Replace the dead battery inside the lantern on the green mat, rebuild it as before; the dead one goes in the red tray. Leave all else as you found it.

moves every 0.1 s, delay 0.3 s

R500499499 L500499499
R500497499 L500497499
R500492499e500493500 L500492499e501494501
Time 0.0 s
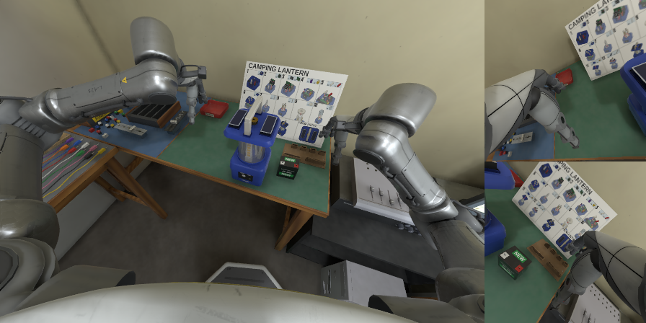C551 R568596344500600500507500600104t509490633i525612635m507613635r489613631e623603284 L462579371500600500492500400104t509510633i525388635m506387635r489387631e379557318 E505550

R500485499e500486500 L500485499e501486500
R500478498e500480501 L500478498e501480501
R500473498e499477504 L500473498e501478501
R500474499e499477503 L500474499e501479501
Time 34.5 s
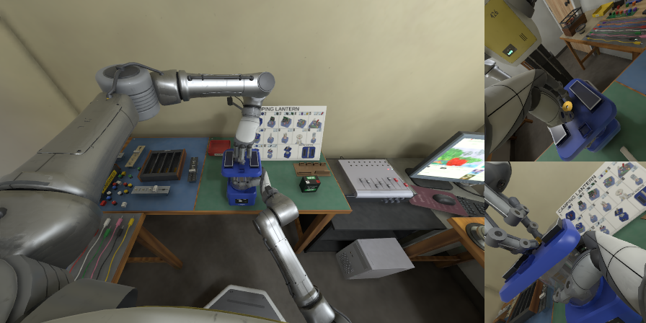C546 R497630359411520541542500591088t510500634i525604636m507604635r489604631e558650236 L498608359500600500524500597017t516465634i526431636m507432634r489456570e434541343 E508546

Rt495524500r500495501 L499499498500448500500t502477492i497513496m499509497r500499497e459493492
Rt495525500 L499499498500442499500t502477492i498512496m499508497r500499497
Rt495525500 L499499498500440499500t502478492m500507497r500499497e448488484
Rt495525500 L499499498500440499500t501481494i499510497m500505498r500499497
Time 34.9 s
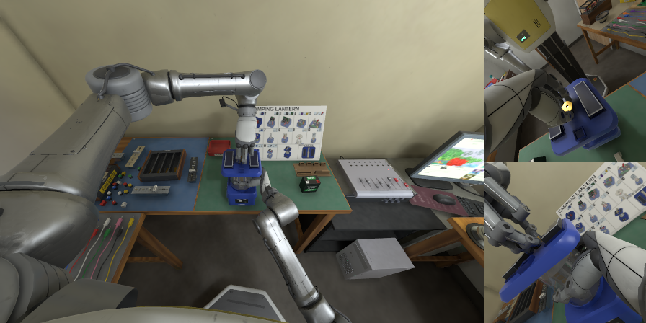C546 R497630359411520541542500591088t510500634i525604636m507604635r489604631e558650236 L498608359500600500491500600017t516465634i526432635m507433634r489457566e427541342 E508546

Rt495525500r500496500 L500499498500440499500t501484495i499509498m500504499e459470478
Rt495524500 L500499497501446499500t501486495i498508498m500504499r500499499
Rt495524500 L501499497501459499500t501487496m500503499r500498499
Rt495524500r500495501 L501499497501469499500t500489497i498507498
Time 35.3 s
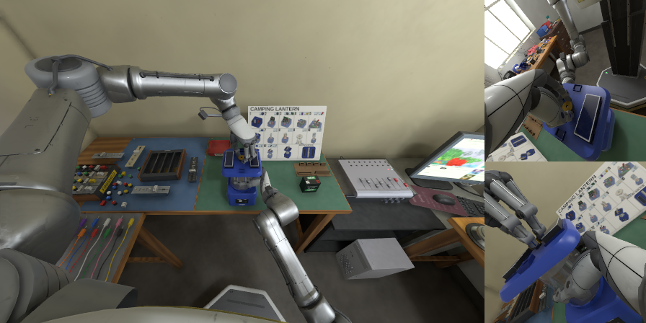C546 R497630359411520541542500591088t510500634i525604636m507604635r489604631e558650236 L498608359499600500427499568016t516465634i526432635m506433634r489455562e407535336 E508546

Rt495524500 L501499498501472499500t500489497m500502499
Rt495525500 L501499497500472499500t500489497e497488494
Rt495525500 L501499496500471499500t500489497i499506498
Rt495525500 L501500497500469499500t500488496
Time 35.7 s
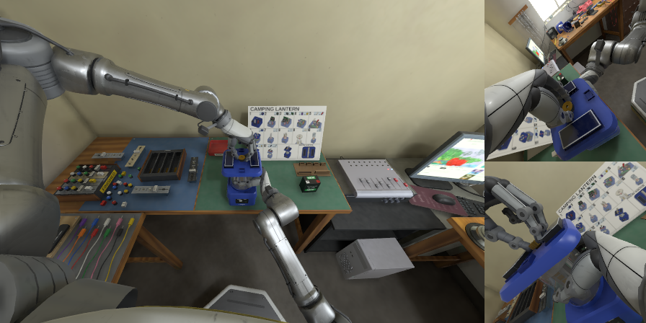C546 R497630359411520541542500591088t510500634i525604636m507604635r489604631e558650237 L498608360499600500400499500017t516466634i526431636m506433635r489453560e401520329 E508546

Rt495525500 L501500498501467499500t500488496i499506498
Rt495525500 L501499498501461500500t500486496i499507498m500504499
Rt495524500 L502499498500451500500t501483495i498510497m500505498e513525513
Rt495524500 L503499498500443500500t501480493i498511496m500507497
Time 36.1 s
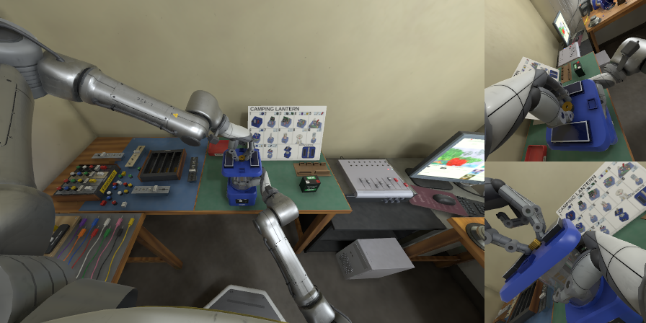C546 R497630359411520541542500591088t510500634i525604636m507604635r489604631e558650237 L498608359500600499409499459018t516466634i526432635m506433635r489453560e396522328 E508546

Rt495524500r500496500 L503499498501440500500t501481494e545508523
Rt495525500 L503499498501443501500t501481494m500506498
Rt495524500 L503498499500448501500t501480493e553498518
Rt495524500r500495501 L502498499500462502500t500490497i499505499m500503499
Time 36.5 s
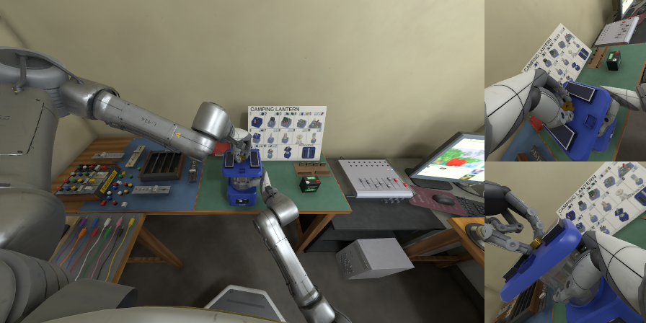C546 R497631359411520541542500591088t510500634i525604636m507604635r489604631e558650237 L498608359501600499454499411017t516465634i526432635m506433634r489453560e400533332 E508546

Rt495524500 L502497499500482502500t500499500i500499500m500500499
Rt495525500 L501497499500495502500t500501500m500499500
Rt495525500 Li500499500
Rt495524500 Lt500500499i500499500m500499500
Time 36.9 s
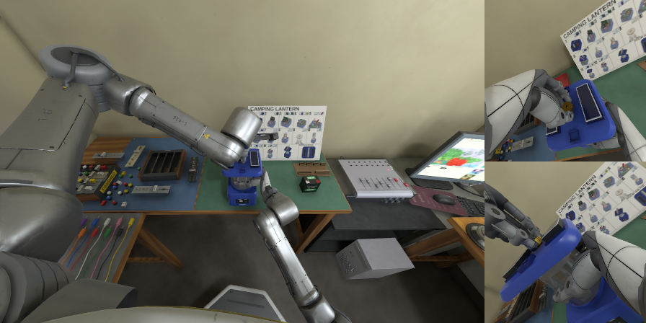C546 R497630359411520541542500591088t510500634i525604636m507604635r489604631e558650237 L498608359502600500523499403017t516466634i526432635m506433634r489453560e417533339 E508546

Rt495524500 Li500498500
Rt495525500r500496500 Lt500502500i500498500m500497500
Rt495525500i500493502 L500498500500509500500m500498500
Rt495525500 L500496501500525500500m500499500
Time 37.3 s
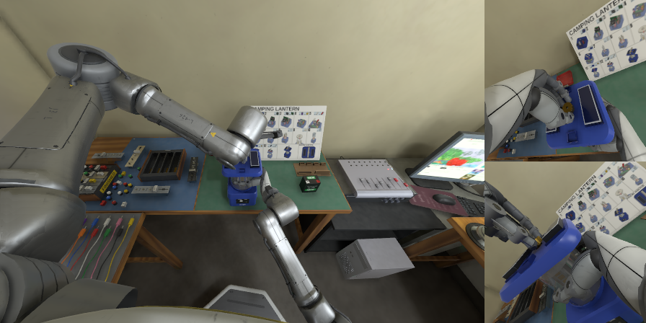C546 R497630359411520541542500591088t510500634i525604636m507604635r489604631e558650237 L498607359500600500528500404021t515468634i526430635m506431634r489453560e420532340 E508546

Rt495524500r500495501 L500495501500541500500t500501500r500502503e460498487
Rt495524500 L499497500500552500500e451499482
Rt495524500i500491501 L499498499500558499500
Rt495525500r500496500 L499499499500560499500r500500501e459494479
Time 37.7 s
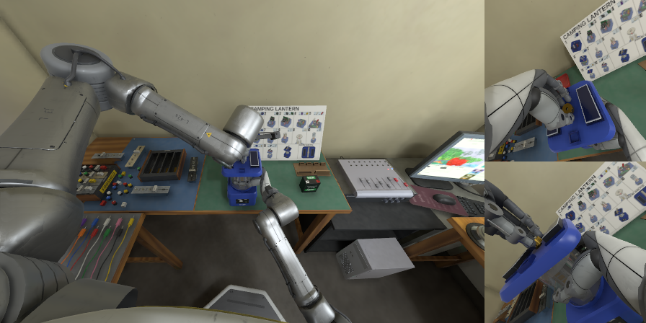C546 R497630359411520541542500591089t510500634i525605636m507604635r489604631e557650237 L498606359500600499512499401025t515470634i526429635m506429634r489453560e415532339 E508546

Rt495525500i500492501 L499499499500555499500
Rt495525500 L500498500500545498500r500500501
Rt495525500r500495501 L501499499500538498500i500499500m500499500r500501504e506469494
Rt495525500 L501499499500535499500m500499501r500501505
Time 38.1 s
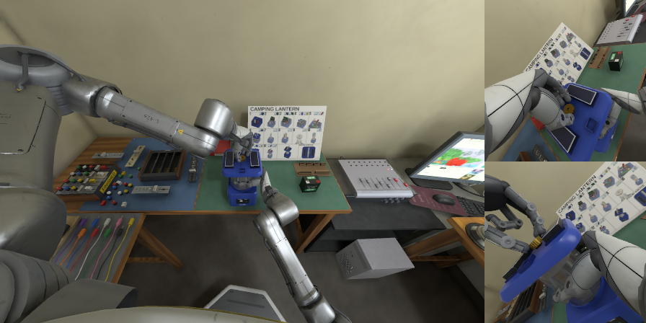C546 R497630359411520541542500591088t510500634i525604636m507604635r489604631e558650237 L499606359499600499438498422026t515471634i526429635m506429634r489455563e398531331 E508546

Rt495525500 L501497501500531500500r500501505e525464500
Rt495525500 L501497501500527500500t500501500r500501504e510497504
Rt495525500r500496500 L501498499500527500500m500499500e496530509
Rt496525500 L500500497500528500500r500500502e494545512
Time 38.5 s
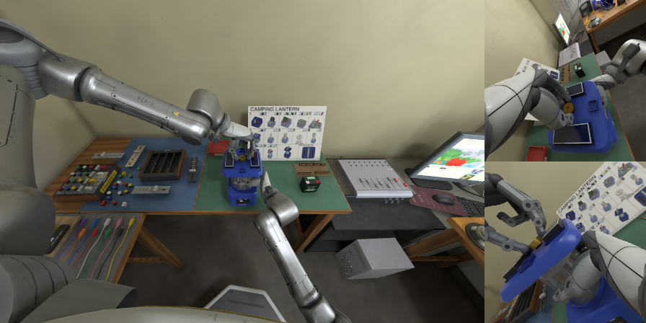C546 R497631359411520541542500591088t510500634i525604636m507604635r489604631e558650237 L498607359500600500406500465026t515471634i526428635m506429634r489455566e399518328 E508546

Rt496525500 L500499498500536500500
Rt496525500r500495501 L500499498499548501500
Rt496525500 L502499498499557501500e538535523
Rt496525500 L502500498499560501500
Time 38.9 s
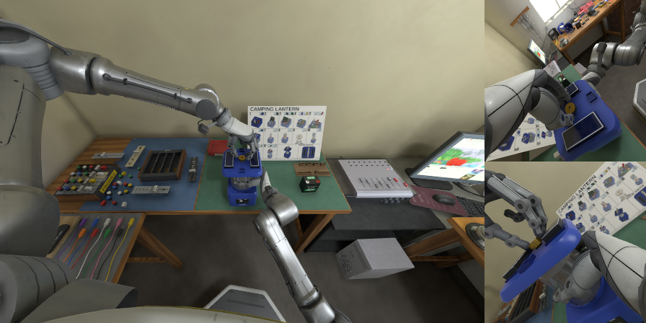C546 R497630359411520541542500591088t510500634i525604636m507604635r489604631e558650237 L498606360500600501400500510028t515472634i526428635m506427635r489457571e399524330 E508546

Rt496525500 L502500498500560501500e555518520
Rt496525500r500496500 L501500499500560501500
Rt496525500 L500501499500557501500t501497500i500503500m500504500e554508512
Rt496525500 L500504499500551502500t501495500i500504500m500505500
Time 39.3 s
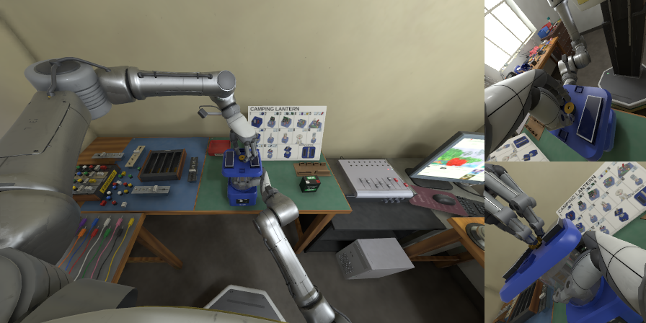C546 R497630359411520541542500591088t510500634i525604636m507604635r489604631e558650237 L498606359501600500435500576028t515472634i526428635m506427635r489456571e411539338 E508546

Rt496525500r500495501 L500504499501535502500i500504500m500505500
Rt496525500i500493501 L500502499501516502500t501496500i500499500
Rt496525500 Lt500497499i499502499m500501499r500500499
Rt496525500 Lt500491497i499506498m500504498r500500497
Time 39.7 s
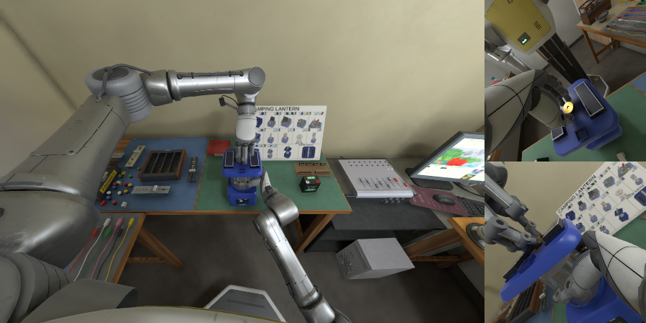C546 R497630359411520541542500591088t510500634i525604636m507604635r489604631e558650236 L498607359502600499510501600023t515469634i526429635m506430635r489456571e430543343 E508546

Rt496525500r500496500 L499500500501490501500t500491497
Rt496525500m500491501 L499500499501474501500t500492498r500500497e483500498
Rt496525500 L498500499500457500500t500491497i499507498m500505498r500500497e467498495
Rt496524500r500495501 L498499499500446499500t500489497m500506498r500500497
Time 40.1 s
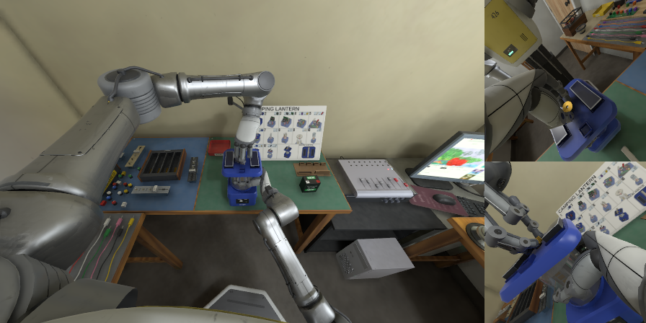C546 R497630359411520541542500591088t510500634i525604636m507604635r489604631e558650237 L499607359501600499524501597019t516466634i525430635m506432635r489456570e434543343 E508546

Rt496524500m500491500 L498499499500441499500t501487496i499508498m500506498r500499497e448491487
Rt496524500 L498499499500439500500t501486496r500499497
Rt496524500 L498499498500440500500t501486496r500499497e451480480
Rt496524500r500496500 L499500498501441499500t500486496m500506498r500499497
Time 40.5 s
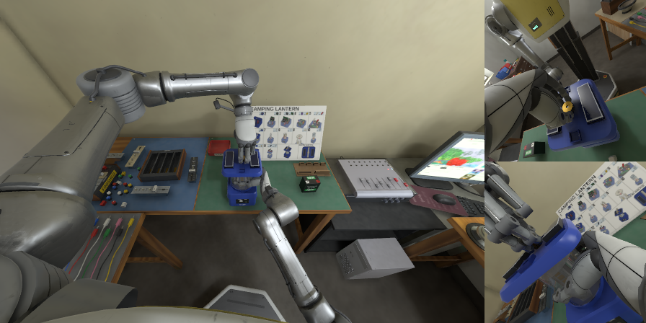C546 R497630359411520541542500591088t510500634i525604636m507604636r489605631e558650236 L498608359500600500470500596018t516466633i526431635m507433634r489456566e422542341 E508546

Rt496524500 L499499498501447499500t500486496e470468480
Rt496525500 L500499498500457498500t500487496r500499498
Rt496525500r500495501 L500500498501464498500t500487496
Rt496524500 L500500497501467499500t500486496r500499499
